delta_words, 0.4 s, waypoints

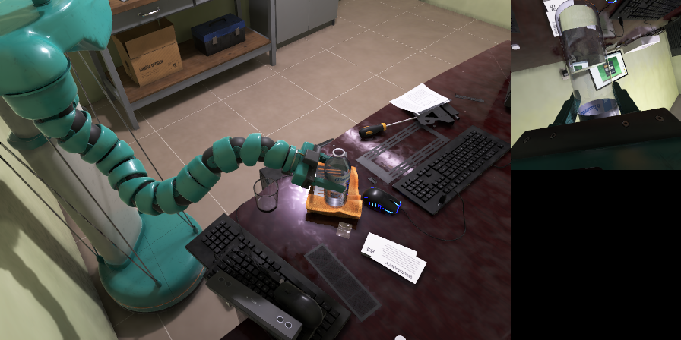R 178 677 587, 92 29 -25, 29 -13 95, 58. Camera 929, -5 73 68, 100 7 0

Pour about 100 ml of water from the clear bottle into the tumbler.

R left 55 down 1 away 78 tipaway 10 ccw 1 tipright 2 close 3
